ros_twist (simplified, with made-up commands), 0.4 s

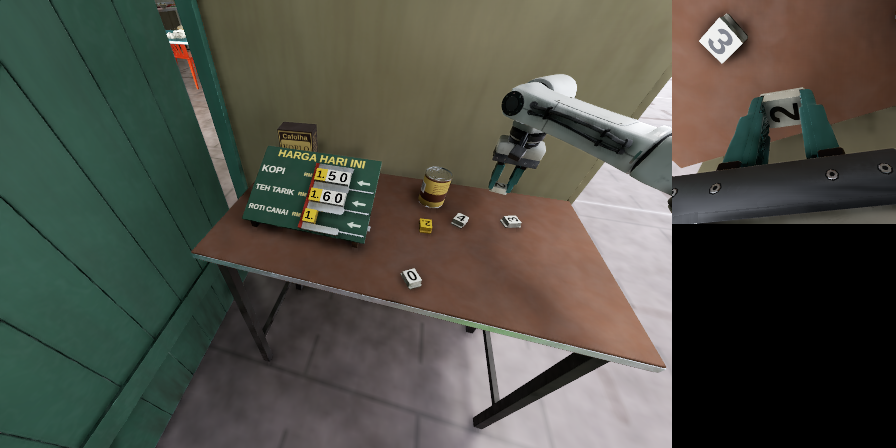R 553 -600 73, 0 -2 -100, 97 26 0, 31. Base. Head -49 43. Camera 497 133 477, 48 -55 -68, -75 -66 0

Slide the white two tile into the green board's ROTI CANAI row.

twist: {linear: {x: 0.096, y: 0.207, z: 0.052}, angular: {x: -0.29, y: -0.04, z: 0.96}}
gripper: {position: 0.021}
cmd_vel: {linear: {x: 0.000, y: 0.000}, angular: {z: 0.000}}
head: {pan: 0.00, tilt: 0.00}
